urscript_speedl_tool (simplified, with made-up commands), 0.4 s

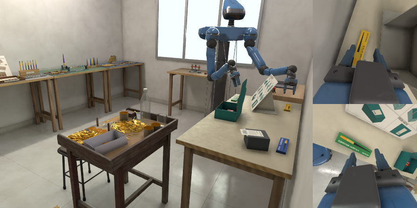R 796 452 2075, 22 88 -41, 11 -44 -89, 58. L 1158 457 1820, -25 83 -51, -91 -1 42, 58. Base. Camera 596, 1 30 95, 100 -2 0

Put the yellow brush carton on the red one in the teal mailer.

right: speedl(in_tool([0.000, 0.000, 0.000, 0.00, 0.00, 0.00]), a=5)
right: rq_move(98)
left: speedl(in_tool([-0.136, -0.044, 0.110, -0.09, -0.23, 0.18]), a=5)
left: rq_move(99)
set_base([0.000, 0.000, 0.000])
